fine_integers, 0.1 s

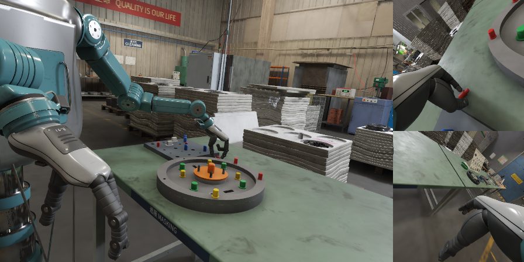R 473 -207 137, 0 0 -100, 100 0 0, 96, tips 15 -12 123, 21 106 124, 4 106 125. L 461 579 15, 0 -1 -100, -93 -37 0, 10, tips 15 -29 124, 15 -65 125, 6 -44 74. Base. Camera 693 -434 342, -31 93 -21, 94 34 9
47312,-20651,13698,-22207,-22218,1,9600,1503,-1202,12308,2121,10563,12425,405,10632,12533,46093,57926,1498,25944,-17650,87,1042,1534,-2877,12407,1526,-6479,12548,628,-4359,7443,0,0,0

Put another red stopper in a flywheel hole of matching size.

47355,-20626,13718,-22208,-22220,4,9600,1500,-1198,12309,2123,10560,12426,403,10630,12534,46026,57908,1308,25915,-17631,37,412,1534,-3277,12407,1526,-5980,12548,540,-4357,7441,-13,1,2
